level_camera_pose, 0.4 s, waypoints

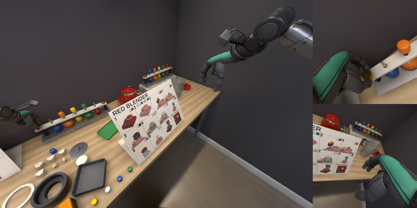R 218 204 387, -1 100 -1, -26 1 97, 63, tips 15 7 125, 24 85 125, 6 85 125, -10 40 66, -22 39 59. L -664 460 374, 0 100 1, 65 1 -76, 23, tips 16 -28 124, 24 -65 125, 6 -65 125, -10 -42 56, -22 -42 51. Base. Head 0 36. Camera 571, 0 63 78, 100 0 0
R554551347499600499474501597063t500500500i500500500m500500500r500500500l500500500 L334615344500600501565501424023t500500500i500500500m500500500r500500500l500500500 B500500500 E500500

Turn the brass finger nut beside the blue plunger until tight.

R555551347499600499474501597063 L334615344500600501519501402008t499484496i499506498m499508497 E499499
